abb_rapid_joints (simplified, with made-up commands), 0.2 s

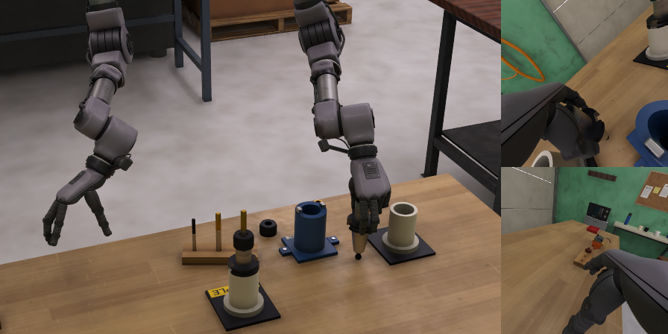R joints 10 -11 76 133 53 -97, 562 -152 125, 36 9 -93, 49 -86 10, 96, tips 15 -12 123, 26 105 124, 5 106 125, -16 106 122, -40 102 103. L joints -7 21 83 9 -41 21, 431 445 104, 0 0 -100, -96 -28 0, 55, tips 14 -11 124, 24 -81 126, 5 -82 125, -11 -40 60, -27 -38 56. Torso joints 743. Camera 2002 294 1112, -87 -5 -49, -6 100 0
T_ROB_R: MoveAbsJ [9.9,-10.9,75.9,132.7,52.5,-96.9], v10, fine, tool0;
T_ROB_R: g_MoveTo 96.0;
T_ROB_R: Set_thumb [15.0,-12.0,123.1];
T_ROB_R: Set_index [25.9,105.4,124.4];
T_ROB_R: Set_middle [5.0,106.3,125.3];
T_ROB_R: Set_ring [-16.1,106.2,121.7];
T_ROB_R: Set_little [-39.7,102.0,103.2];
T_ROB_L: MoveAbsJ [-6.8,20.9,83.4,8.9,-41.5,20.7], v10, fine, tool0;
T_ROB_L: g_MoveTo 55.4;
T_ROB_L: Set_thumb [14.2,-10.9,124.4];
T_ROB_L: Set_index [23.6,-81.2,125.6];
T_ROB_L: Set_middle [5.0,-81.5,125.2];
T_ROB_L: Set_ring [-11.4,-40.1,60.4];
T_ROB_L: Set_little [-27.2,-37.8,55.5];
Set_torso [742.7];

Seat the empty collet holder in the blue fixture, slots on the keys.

T_ROB_L: MoveAbsJ [-7.0,21.2,83.7,9.1,-41.6,20.7], v10, fine, tool0;
T_ROB_L: g_MoveTo 40.5;
T_ROB_L: Set_thumb [18.6,-54.4,111.4];
T_ROB_L: Set_index [21.6,-56.5,120.7];
T_ROB_L: Set_middle [5.0,-56.8,118.1];
T_ROB_L: Set_ring [-11.4,-40.1,58.3];
T_ROB_L: Set_little [-27.1,-37.8,54.7];
